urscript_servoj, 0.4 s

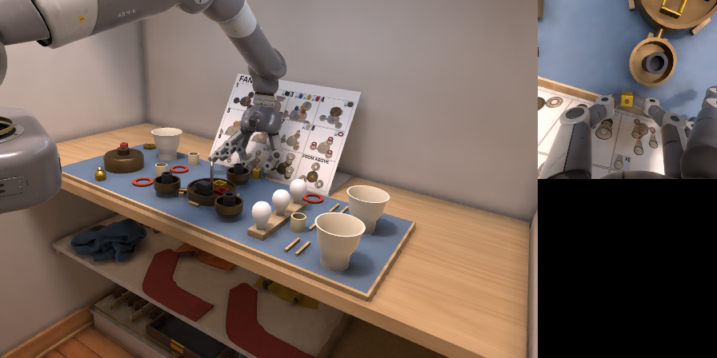R joints -10 66 19 59 -44 78 -119, 701 207 43, -13 -9 -99, -59 81 0, 17, tips 0 -22 176, 30 124 157, 0 18 178, -30 120 161. Torso joints 790. Base. Camera 77 -646 440, 57 73 -38, 80 -60 6
servoj([-0.1701, 1.1575, 0.3265, 1.0326, -0.7630, 1.3654, -2.0769])
rq_move(227)
set_thumb([0.000, -0.022, 0.176])
set_index([0.030, 0.124, 0.157])
set_middle([0.000, 0.018, 0.178])
set_ring([-0.030, 0.120, 0.161])
set_torso([0.790])
set_base([0.000, 0.000, 0.0000])

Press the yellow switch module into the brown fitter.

servoj([-0.1686, 1.1397, 0.3268, 1.0420, -0.7615, 1.3760, -2.0779])
rq_move(255)
set_thumb([0.000, -0.005, 0.168])
set_index([0.030, 0.112, 0.167])
set_middle([0.000, -0.010, 0.165])
set_ring([-0.030, 0.110, 0.169])
